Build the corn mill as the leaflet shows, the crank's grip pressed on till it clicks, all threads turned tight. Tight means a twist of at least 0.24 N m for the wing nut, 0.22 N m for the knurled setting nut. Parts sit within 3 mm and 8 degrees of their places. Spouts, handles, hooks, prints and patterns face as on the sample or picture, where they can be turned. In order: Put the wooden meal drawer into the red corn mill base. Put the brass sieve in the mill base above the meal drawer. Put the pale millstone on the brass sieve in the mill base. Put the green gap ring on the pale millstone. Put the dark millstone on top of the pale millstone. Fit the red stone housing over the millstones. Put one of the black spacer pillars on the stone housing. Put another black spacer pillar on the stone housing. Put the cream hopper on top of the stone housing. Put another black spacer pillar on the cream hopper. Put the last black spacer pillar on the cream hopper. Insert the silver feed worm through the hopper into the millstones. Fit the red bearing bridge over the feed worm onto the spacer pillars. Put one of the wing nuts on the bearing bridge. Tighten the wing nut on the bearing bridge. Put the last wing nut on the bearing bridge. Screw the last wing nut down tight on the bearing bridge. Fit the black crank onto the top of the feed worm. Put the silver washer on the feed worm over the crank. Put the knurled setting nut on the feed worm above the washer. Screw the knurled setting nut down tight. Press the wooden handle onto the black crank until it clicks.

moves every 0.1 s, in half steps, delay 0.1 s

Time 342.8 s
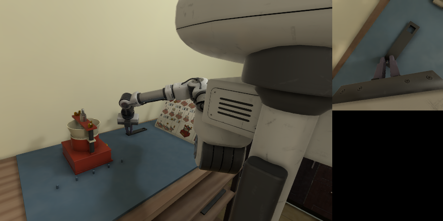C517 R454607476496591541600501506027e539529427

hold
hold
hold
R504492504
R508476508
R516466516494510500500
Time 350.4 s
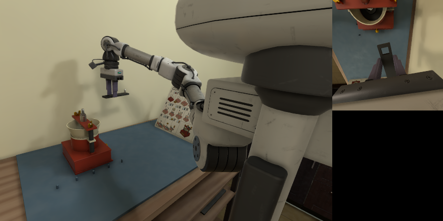C517 R437547445499600500412499547030e520517422

R462496448500420500500
R460498446500420500500
R460498444500422500500
R458498442500422500500
R454500438502422500500
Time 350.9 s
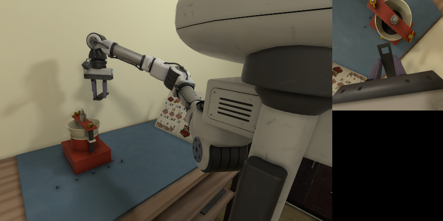C517 R427546431499600500402499480030e512519421

R454502438502424500500
R456504440500434500500
R462508448500446500500
R470512460500466500500e478500490
R480518472500482500500e490490492
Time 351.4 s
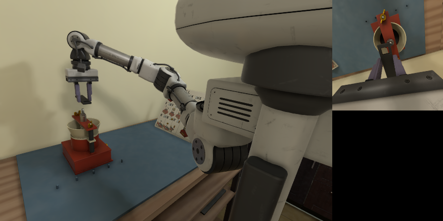C517 R417548417499600500425500434030e502520418

R490520486e502490496
R498522494500498502500e506502504
R500524500
R500526502
R500520502
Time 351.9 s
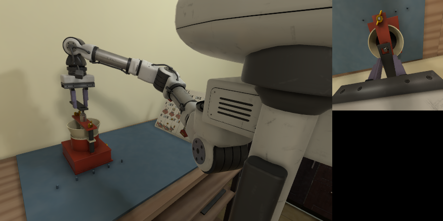C517 R415555415499600500427499431030e503521418

hold
R500500500
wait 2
R500500500
R502504500
R502508500
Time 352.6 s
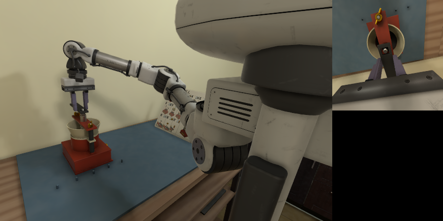C517 R415556416499600500427499431030e503522419

R500510498
R500510498
R500510498
R500512500
R500498500
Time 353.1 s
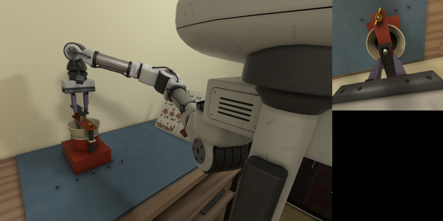C517 R416558415498600500427499431030e504522419

hold
hold
R500498500
hold
hold
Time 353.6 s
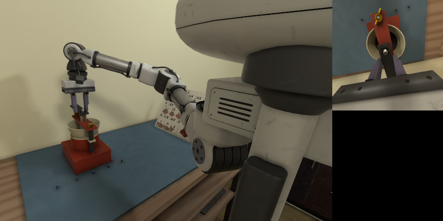C517 R416558415499600500427499431030e504522419

R496500500502502500500
R494500502
R494500502
R496500502500500500500
hold
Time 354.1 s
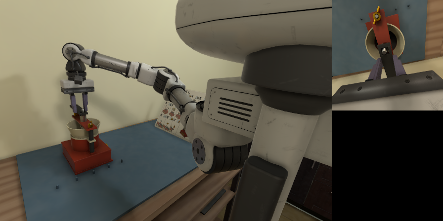C517 R415558416499600501427500432030e502522418

hold
R498500500
R500502500
R502502502
R502502502
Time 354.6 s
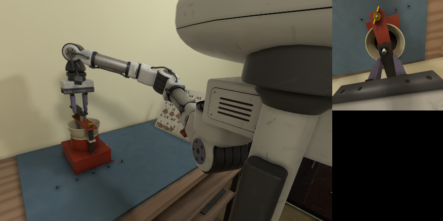C517 R415559416499600501427500432030e503522419

R502500500
hold
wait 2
R502500500
R502502500
R502502500
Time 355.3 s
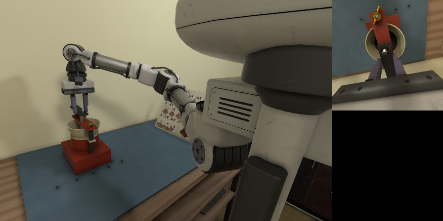C517 R415559416499600501427500432030e503523419

hold
hold
R500500500500500500513
hold
hold
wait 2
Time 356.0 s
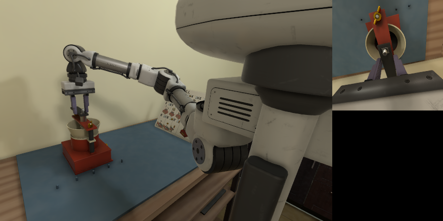C517 R416559416499600500427500432043e503523419

hold
R502498500
R506480500
R514458498
R536440494
R564434492
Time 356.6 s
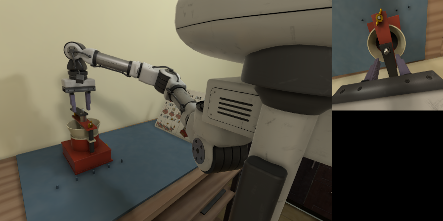C517 R417554415499600501427500432043e506519419

R594432488
R612434486
R610446486
R594458488
R570470490
